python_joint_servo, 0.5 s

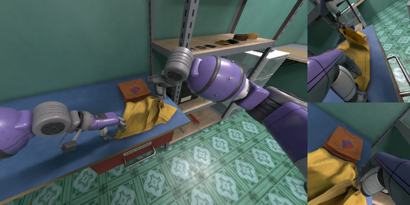R joints 103 45 -60 116 48 -91 60, 558 -140 888, 0 0 -100, 100 1 0, 0, tips 16 51 120, 23 56 126, 3 50 123, -12 48 122. L joints 120 55 -101 120 76 -37 7, 473 74 803, 4 -8 -100, -47 88 -9, 41, tips 14 -19 124, 21 -75 126, 4 -75 125, -13 -76 122. Torso joints 302. Base. Head -14 41. Camera 200 -21 1191, 73 -19 -66, -25 -97 0
right.servo_j([1.792, 0.777, -1.054, 2.021, 0.845, -1.594, 1.039])
right.gripper.move(0.000)
right.move_thumb(0.016, 0.051, 0.120)
right.move_index(0.023, 0.056, 0.126)
right.move_middle(0.003, 0.050, 0.123)
right.move_ring(-0.012, 0.048, 0.122)
left.servo_j([2.103, 0.965, -1.768, 2.093, 1.331, -0.638, 0.116])
left.gripper.move(0.041)
left.move_thumb(0.014, -0.019, 0.124)
left.move_index(0.021, -0.075, 0.126)
left.move_middle(0.004, -0.075, 0.125)
left.move_ring(-0.013, -0.076, 0.122)
torso.move(0.302)
base.move(0.000, 0.000, 0.000)
head.move(-0.250, 0.720)

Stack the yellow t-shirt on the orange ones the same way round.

right.servo_j([1.792, 0.777, -1.055, 2.020, 0.845, -1.594, 1.039])
right.move_thumb(0.021, 0.078, 0.102)
right.move_index(0.019, 0.028, 0.112)
right.move_middle(0.005, 0.043, 0.119)
right.move_ring(-0.012, 0.047, 0.122)
left.servo_j([2.081, 0.958, -1.773, 2.080, 1.308, -0.624, 0.119])
left.gripper.move(0.029)
left.move_thumb(0.015, -0.030, 0.122)
left.move_index(0.020, -0.069, 0.125)
left.move_middle(0.004, -0.072, 0.124)
left.move_ring(-0.013, -0.070, 0.122)
head.move(-0.252, 0.720)
